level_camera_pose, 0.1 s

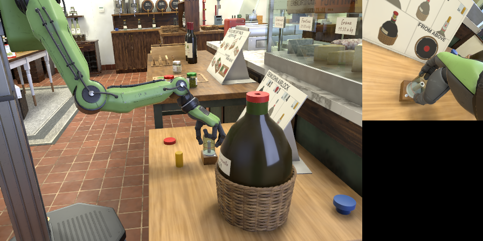R 80 434 945, -1 100 0, 95 1 -32, 44, tips 15 17 124, 24 76 126, 7 76 125, -10 40 66. Base. Camera 510, -2 35 94, 100 5 0
R520608486499600500595501468044t500500500i500500500m500500500r500500500 B500500500

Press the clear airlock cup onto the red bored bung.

R520608486500600500595500468024t500505500i500491500m500493500
